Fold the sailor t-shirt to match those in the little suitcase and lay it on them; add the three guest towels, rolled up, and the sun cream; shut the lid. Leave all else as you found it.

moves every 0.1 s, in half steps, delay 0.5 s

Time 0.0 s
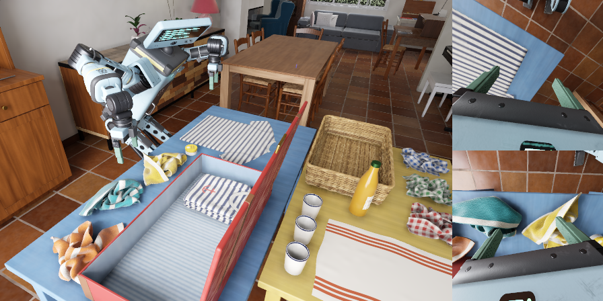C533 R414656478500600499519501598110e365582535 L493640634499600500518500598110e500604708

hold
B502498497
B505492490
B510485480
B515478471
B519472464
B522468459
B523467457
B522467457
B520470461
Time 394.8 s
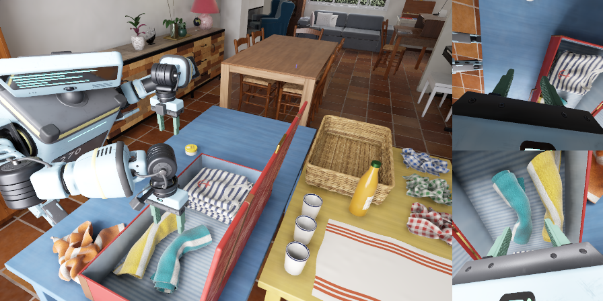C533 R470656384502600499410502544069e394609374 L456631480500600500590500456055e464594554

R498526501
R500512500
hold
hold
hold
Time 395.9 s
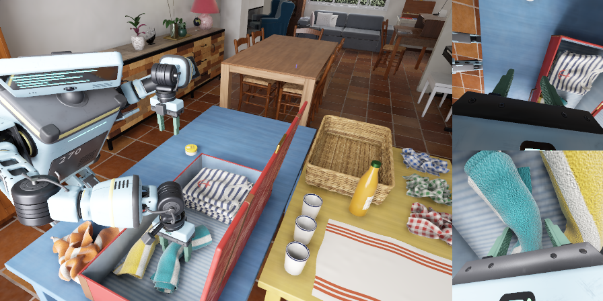C533 R474681383503600499410504544069e396621374 L456631480500600500590500456055e464594554

hold
R500500500
hold
hold
R500490500
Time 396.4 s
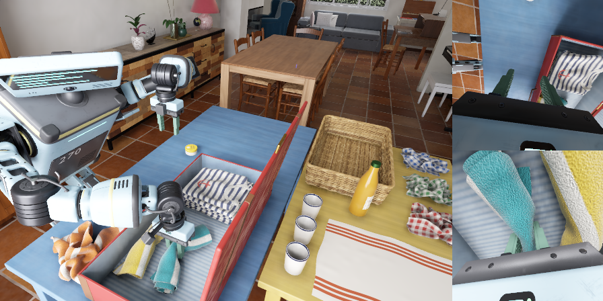C533 R473681383503600499410504544021e396621374 L456631480500600500590500456055e464594554

R500478500500502500500
R497464502
R494456502
R492454503
R491462504e495474496
R491474504
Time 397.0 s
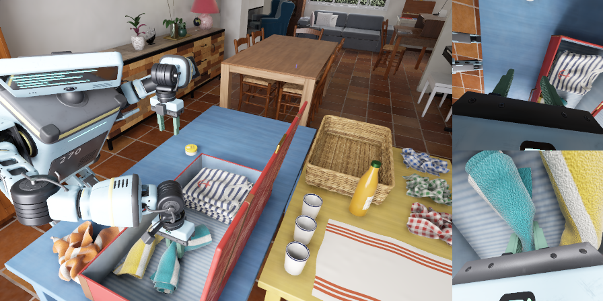C533 R473679383503600499410503544021e396620374 L456631480500600500590500456055e464594554

R492488503
hold
hold
R500500500
hold
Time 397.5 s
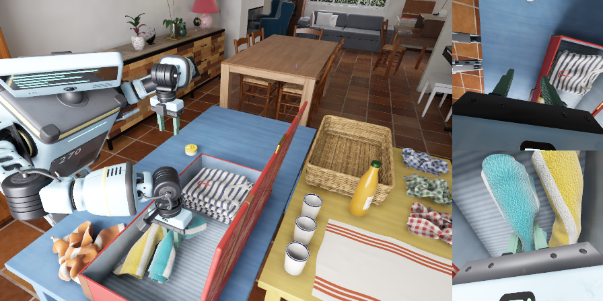C533 R471669384503600499410504544021e394614373 L456631480500600500590500456055e464594554

hold
hold
hold
hold
hold
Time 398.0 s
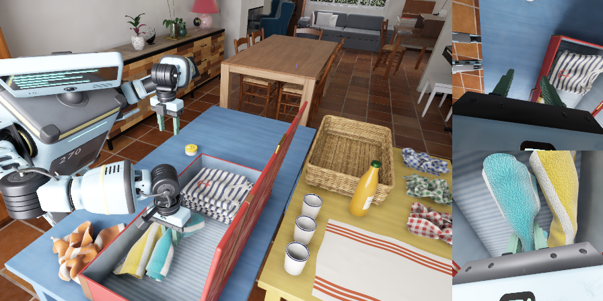C533 R471668384503600499410503544021e393614372 L456631480500600500590500456055e464594554

hold
hold
hold
R502518499
R502534499
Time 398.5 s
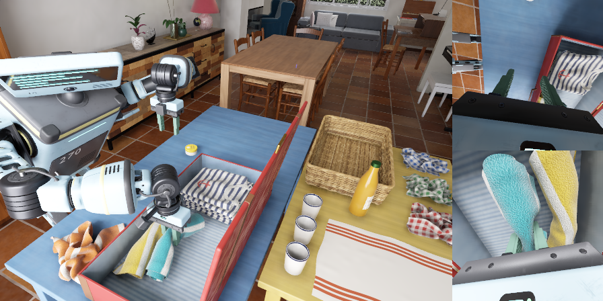C533 R471668384503600499410503544021e393614372 L456631480500600500590500456055e464594554

R499542498
R500540500
R497534502
R494526502
R494518502
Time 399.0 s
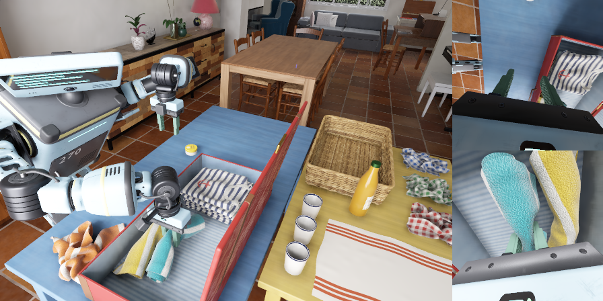C533 R471671384503600499410503544021e393615372 L456631480500600500590500456055e464594554

R498510501
hold
hold
hold
R498500501498498501539
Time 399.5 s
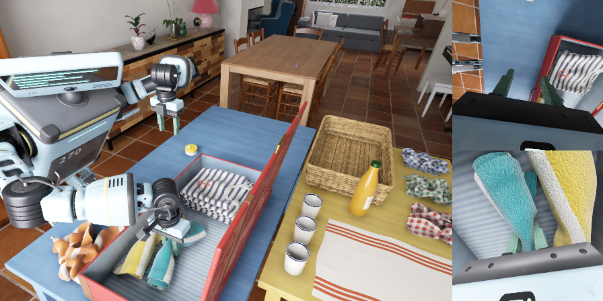C533 R470680384503600499410503544021e393620371 L456631480500600500590500456055e464594554

hold
R502500499
R503498498
R503494498
R503486498
R502470499
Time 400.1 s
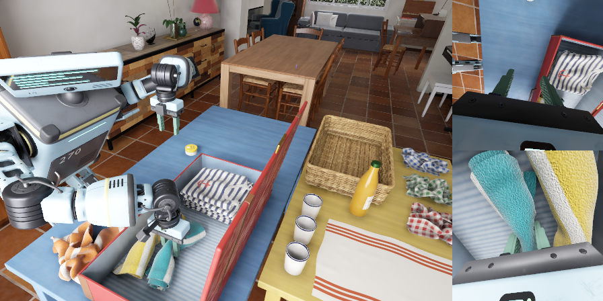C533 R470681384503600498410503543033e393621371 L456631480500600500590500456055e464594554

R500454500e498474501
R499432498e494460502
R498416497e492456503
R488406494e490454500
R475402489e479454491
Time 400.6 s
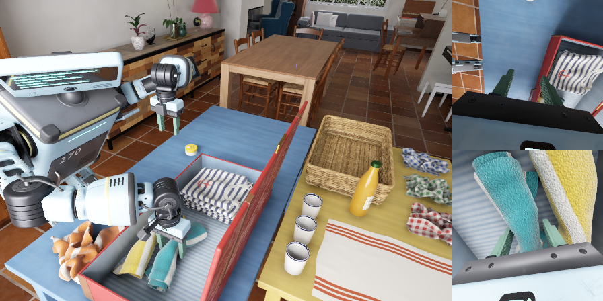C533 R471678384503600498410503543060e394619372 L456631480500600500590500456055e464594554

R454410481e461454477
R435416476
R422428475
R423446479
R452470488
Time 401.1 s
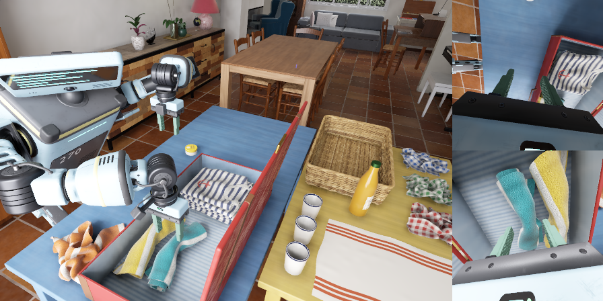C533 R469657383503600498410504543060e392610372 L456631480500600500590500456055e464594554

R482490496
hold
hold
hold
B498497500
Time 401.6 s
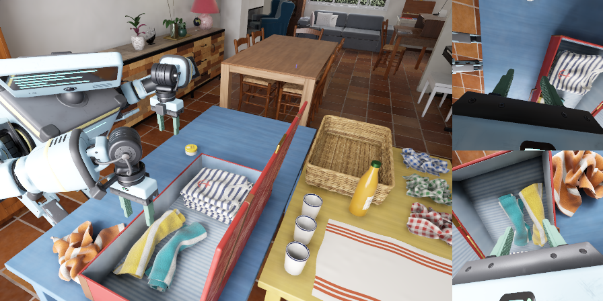C533 R451638377504600498410504543060e377600363 L456631480500600500590500456055e464594554

B495492500
B492485500
B490480500
B487475500
B485471500
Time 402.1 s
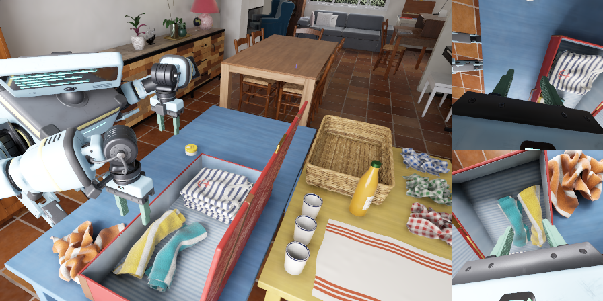C533 R450638377503600498410503543060e375600361 L456631480500600500590500456055e464594554

B483467500
B482465500
B481465500
B482465500
B482466500
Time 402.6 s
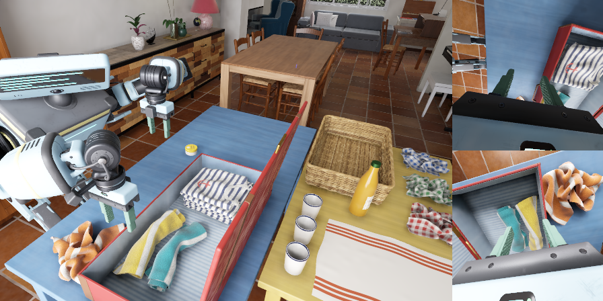C533 R440638369503600498410503543060e365600354 L445631472500600500590500456055e454594546

B483468500
B485472500
B488476500
B490481500
B493486500
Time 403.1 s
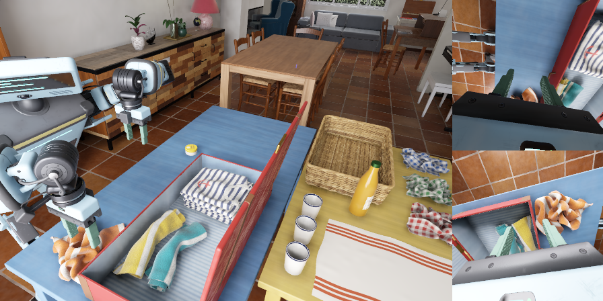C533 R424638357503600498410503543060e351600343 L429631461500600500590500456055e440594536

B496491500
hold
hold
hold
hold
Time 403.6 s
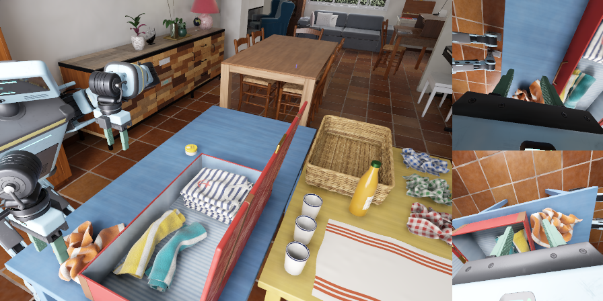C533 R410638348503600498410503543060e336600333 L416631451500600500590500456055e425594525

hold
hold
hold
L504522472499514498503
L509542444499530498500
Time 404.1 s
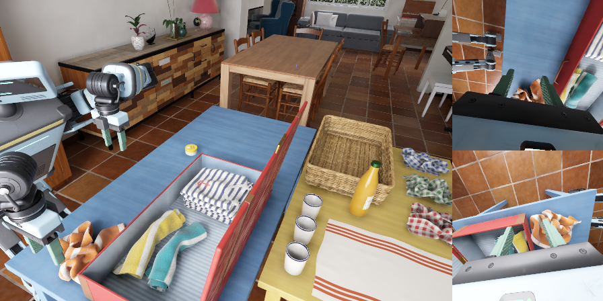C533 R410638347503600498410503543060e336600332 L416631451500600500590500456055e424594525

L509552431499536498500
L510552433499536498500
L509552434497534500500
L509550434496534498500e505526446
L509550434496536498500e502522444
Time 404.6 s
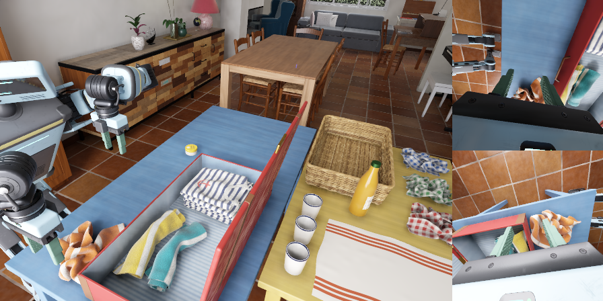C533 R410638347503600498410503543060e336600332 L417635445501600500585499447058e426596519

L509550434498536497500e500524446
L509552434498534497500e498526442
L510550439497530500500
L507556455497520500500
L504562472
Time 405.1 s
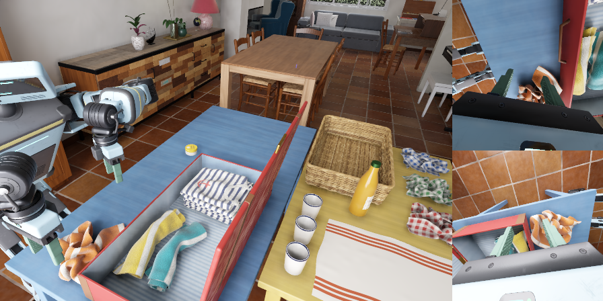C533 R410638347503600498410503543060e336600332 L420649427502600497562497422058e428604504

L503564480
L501560482
L502536489
hold
L500500500
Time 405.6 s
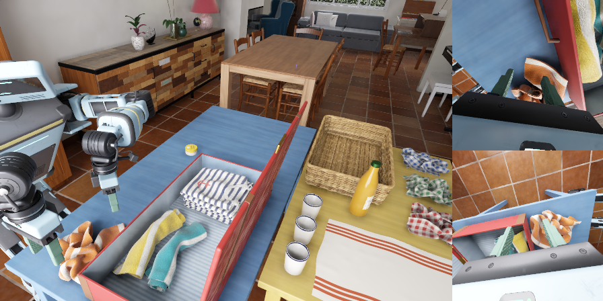C533 R410638347503600498410503543060e335600332 L422663413502600496544495410058e428610493

hold
L500502500
L503514498
L505528494
L504534495e500514493
L503534498e500512497
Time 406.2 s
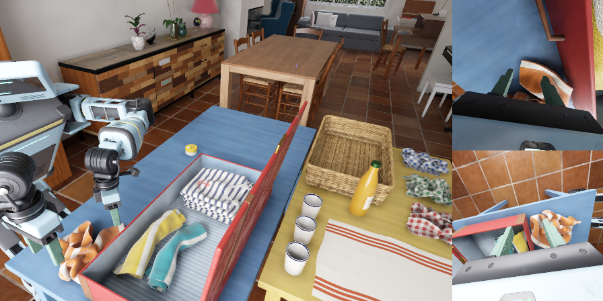C533 R410638347503600498410503543060e335600332 L422673410502600495544495410058e428617489

L500528500e500508500
L500522500e500510500
L500520500
L500520500
hold
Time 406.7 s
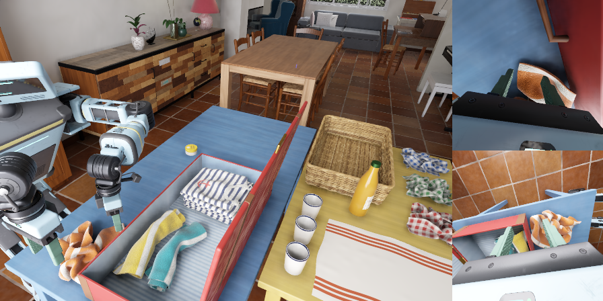C533 R410638347503600498410503543060e335600332 L423679410502600495544495410058e428620489

hold
hold
hold
L500502500
L501504502
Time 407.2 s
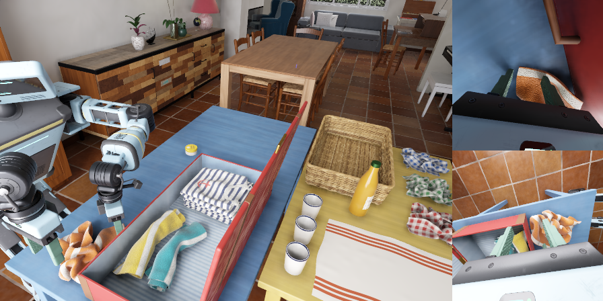C533 R410638347503600498410503543060e336600332 L423685409502600495544495410058e428623488

L501506502
L500506500
L500508500
L500508500
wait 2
L500508500500500500460
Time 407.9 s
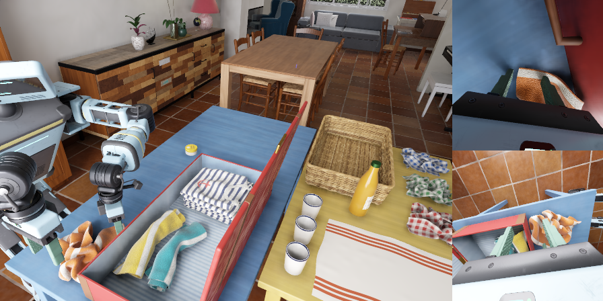C533 R410638347503600498410503543060e335600332 L423686410502600495544495410058e428623488

L500508497500500500460
L500506497500500500460
L502506499500500500490
L500506500500500500490
L500508500500500500490
L502506499501500502490
L500508500503500500493
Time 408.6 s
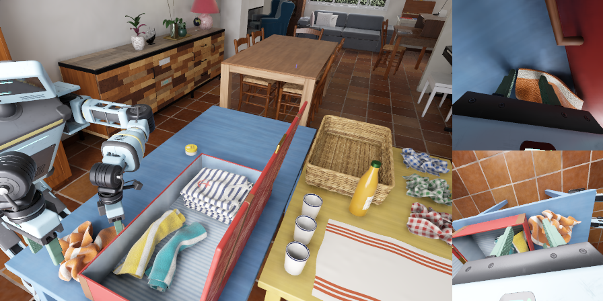C533 R410638347503600498410503543060e335600332 L423686409502600495544494410034e428623488

L502508499503500500491
L502506499501500502492
L500506500500500500494
L500508500500500500494
L500508500501500502495
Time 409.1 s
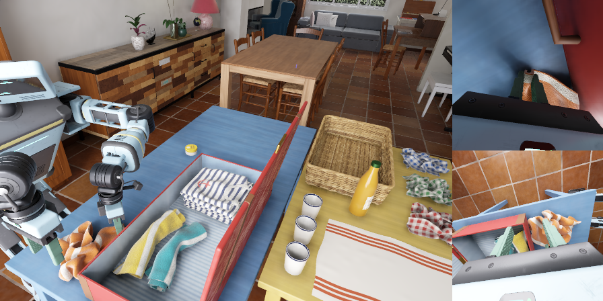C533 R410638347503600498410503543060e335600332 L424686409502600495544494410017e428623488

hold
hold
hold
hold
hold
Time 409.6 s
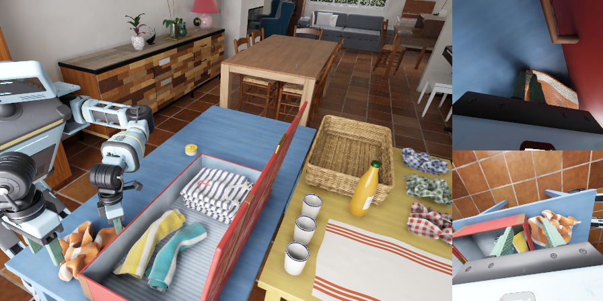C533 R410638347503600498410503543060e336600332 L424686408502600495544494410010e428624487

R502502506502486503497 L500498503502502499500
R502506513504470505500 L499492506
R500506517502464503500 L501486504502504499500
R500506517501462502500 L501480504500506500500
R500506517500462500500 L499478508500506500500
R500506517499464498500 L498476514500504500500
R502504516500464497500e497498500 L499474516500506500500
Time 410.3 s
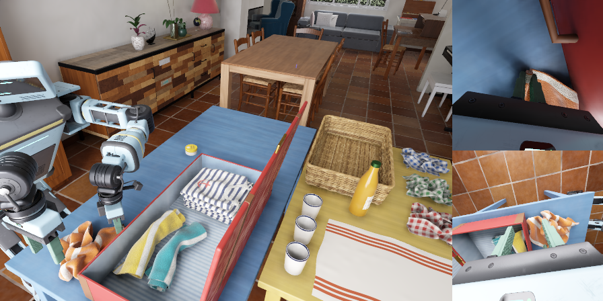C533 R410638348502600499407502537057e336600332 L424685409503600495543495410010e428623487

R501504514502464499500 L500472517500506500500
R501504514500464500500 L499474518500506500500
R500506517500464500500 L500472517500506500500
R500506517502464499500 L499474516501508502500
R499506516502464499500 L499474516501508502500
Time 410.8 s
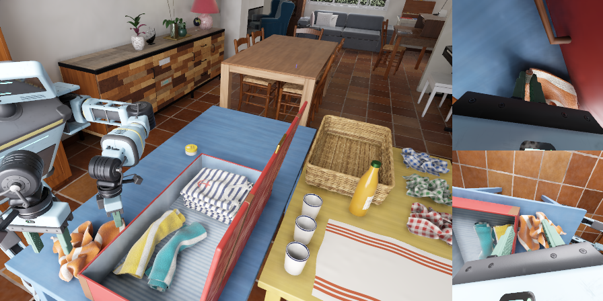C533 R410640353501600500400501502057e338602333 L423680411503600496539495408010e428621489

R501506514500464500500 L499478518500508500500
R502506516499464498500 L500480520500506500500e503484520
R500506517502464499500e501500502 L502484523500506500500e500486524
R499504516502464499500 L502488523500508500500
R502504516502464499500 L505490524500508500500
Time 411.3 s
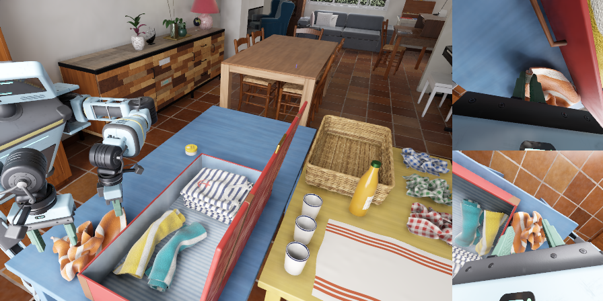C533 R410641357502600501407503465057e338604333 L423672416501600496532496405010e429617495

R502508516502464499500 L502492523500508500500
R501506514502464499500 L504490522500508500500
R499504516502464499500 L505490524500508500500
R500504517500464500500 L505492524500508500500
R500506517500462500500 L503492525500510500500
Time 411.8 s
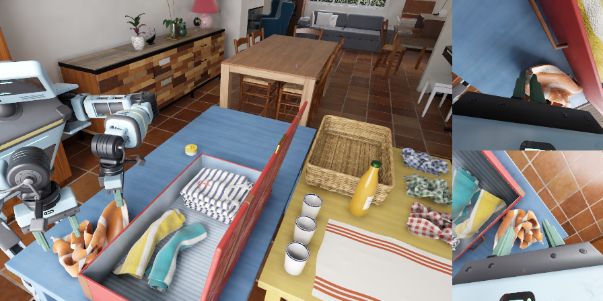C533 R410642361503600502422504437057e339604333 L423668422501600495526495404010e430614500

R500506517502462499500e505498504 L503490525500510500500
R501504514502466499500 L504490522500508500500
R501502509500480500500
L501500504
L500500500
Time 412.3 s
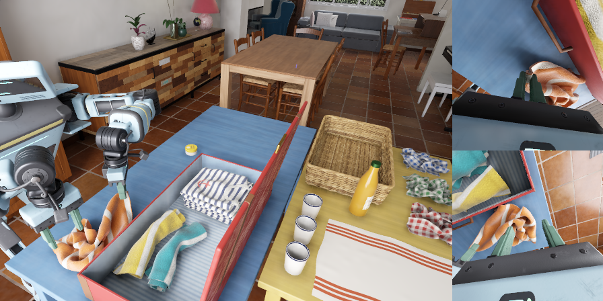C533 R411644366502600504451504413057e341607334 L424665429501600495517495402010e431614508

hold
hold
L503478498494502499500
L505458496492506499500
L505450496490506500500e495474511
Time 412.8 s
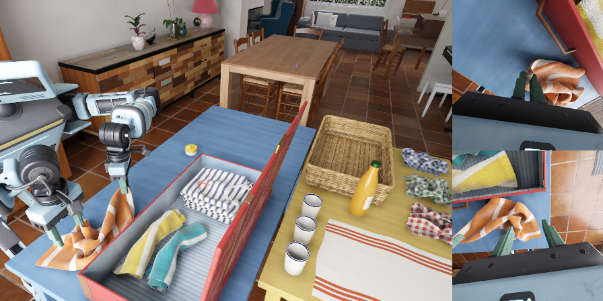C533 R411645368502600505466505406057e342607334 L425664432501600495514495401010e431613511

L506450495490506500500
L505448494490506500500
L505450494492506499500
L505450494492506499500
L505452496492506499500
L505450496490506500500
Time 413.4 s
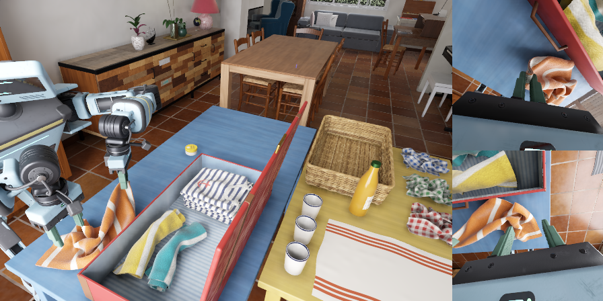C533 R411645368502600505466505406057e342607334 L426656431501600490511490401010e430610513

L504450495490506500500
L504452495490506500500
L504456495493506500500e495484504
L502472496496504501500e495484504
L500490497
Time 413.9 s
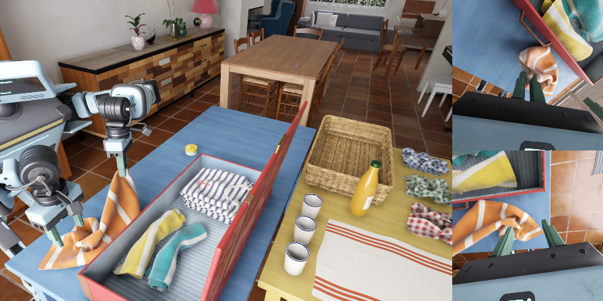C533 R411645368502600505466505406057e342607334 L427641430501598481504481402010e429605515

hold
hold
hold
hold
hold
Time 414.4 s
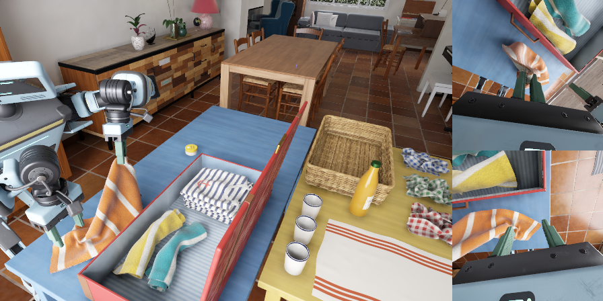C533 R411645368502600505466505406057e342607334 L428631428500597474500474403010e428602515

hold
hold
hold
hold
hold
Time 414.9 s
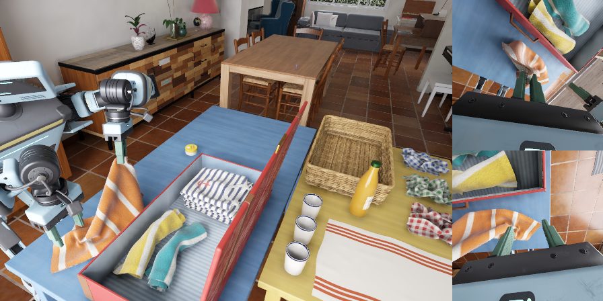C533 R411645368502600505466505406057e342607334 L428631428500597474500474403010e428602515

hold
hold
hold
hold
R502500506502494499500 L490512517502494499500
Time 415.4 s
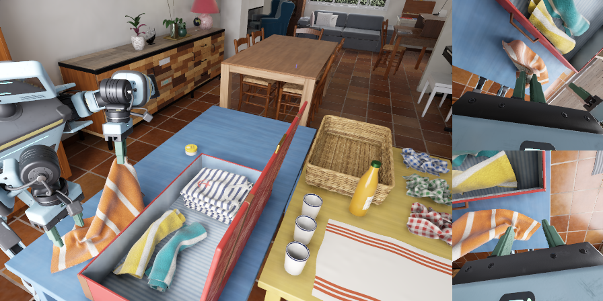C533 R411645368502600505466505406057e342607334 L428631428500597474500474403010e428602515

R503502515503490500500 L479522535503488500500
R507502522501488502500 L475526540504486502500
R508502524500488500500 L475526540506488501500
R509502526500488500500 L475528540506488501500
R510502527500488500500 L475528540506488501500
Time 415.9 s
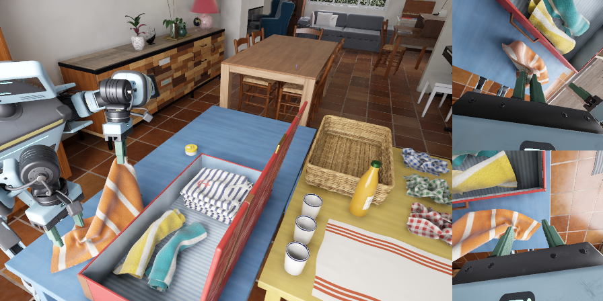C533 R411645368502600505466505406057e342607334 L428631429500597474500474403010e428602517

R511502529500488500500 L477532544506486501500
R511504529500488500500 L478536548506486501500
R511504532500488500500 L477538549506488501500e492506540
R510504535500488500500 L478538548504488502500
R510504535500488500500e516494518 L478538548504488502500
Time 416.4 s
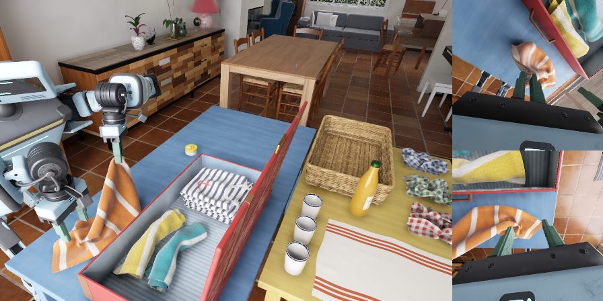C533 R412645374501600506476506403057e345607337 L422638438502598478511478403010e428604524

R513504535500488500500 L479540550506488501500
R513504535500488500500 L487542547506486501500
R512504536500488500500 L493546542504486502500
R513504538500488500500 L496550542504488502500
R514504539500488500500 L496548542504488502500
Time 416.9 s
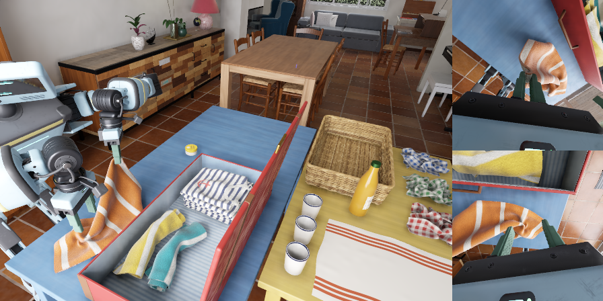C533 R416646383500600506489506401057e351607343 L415648452504599484524483405010e426608537

R514504539500488500500 L495548544504488502500
R514504539502488499500 L496548542506488501500
R513504542502488499500e518494529 L505546541507492502500
R513504542500488500500 L513544538505496504500
R515504541499488498500 L517540537504498502500
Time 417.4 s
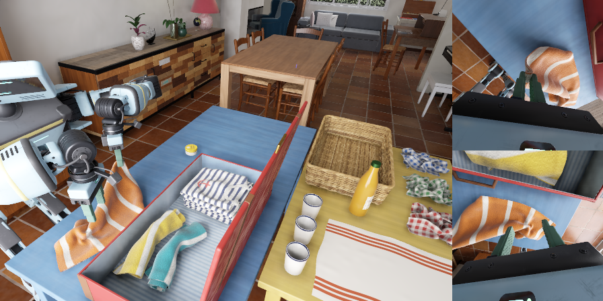C533 R419647393499600506500506400057e358608350 L412661465505599489536488408010e423614547

R513506542499488498500 L519538536504500502500e481512531
R515506544500488500500 L520538535504500502500
R515504541500488500500 L521536532
R509502526 L513522521503500500500
R501500509500498500500
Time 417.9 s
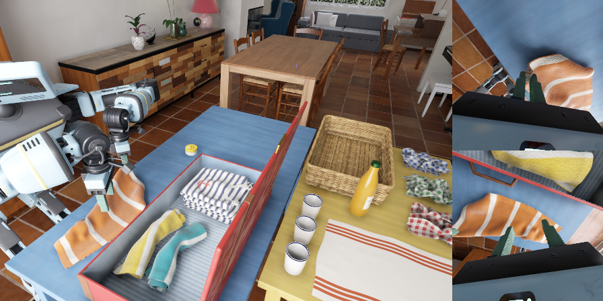C533 R423648403499600506511506401057e362607356 L412673475503600493543493410010e420620555

L500500500
hold
hold
R512528526502488499500
R521554552502476499500
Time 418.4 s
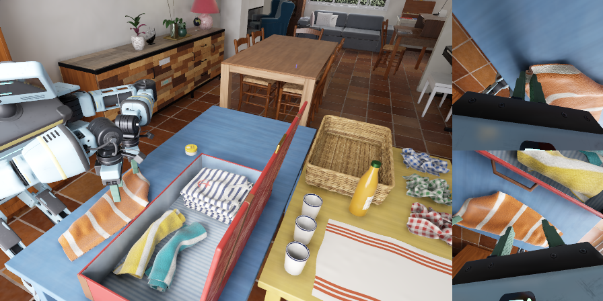C533 R426650414499600505521505402057e367608365 L417682484501600496544496410010e415624562

R525564561500472500500
R524562560500474500500e524526557 L500500500
R517560547500480500500
R510558535500484500500
R508558529500488500500
